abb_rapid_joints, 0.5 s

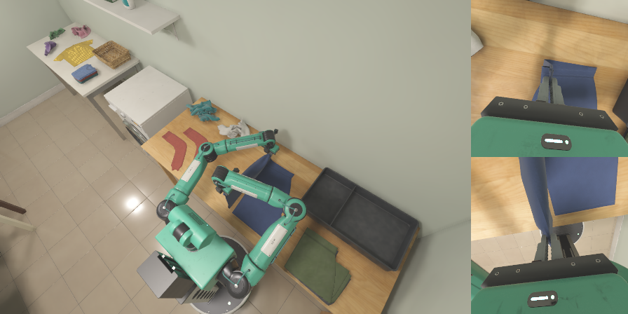R joints 109 3 -77 109 -67 97 -72, 352 99 267, 0 0 -100, 0 -100 0, 7. L joints 93 16 -84 60 82 -90 43, 779 100 154, 17 0 -99, 0 -100 0, 5. Torso joints 530. Base. Camera 79 -340 1415, 35 40 -84, 66 -75 -8
T_ROB_R: MoveAbsJ [109.4,3.4,-77.0,108.6,-67.3,96.7,-71.6], vmax, fine, tool0;
T_ROB_R: g_MoveTo 7.2;
T_ROB_L: MoveAbsJ [93.2,15.8,-83.8,59.6,82.3,-90.1,43.4], vmax, fine, tool0;
T_ROB_L: g_MoveTo 5.0;
Set_torso [529.5];
Set_base [0.0,0.0,0.0];

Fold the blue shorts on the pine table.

T_ROB_R: MoveAbsJ [109.9,-1.9,-77.4,103.3,-68.3,96.4,-71.7], vmax, fine, tool0;
T_ROB_R: g_MoveTo 5.5;
T_ROB_L: MoveAbsJ [92.7,20.1,-83.0,62.1,81.9,-90.4,41.6], vmax, fine, tool0;
T_ROB_L: g_MoveTo 2.0;
Set_base [1.3,-36.2,0.0];
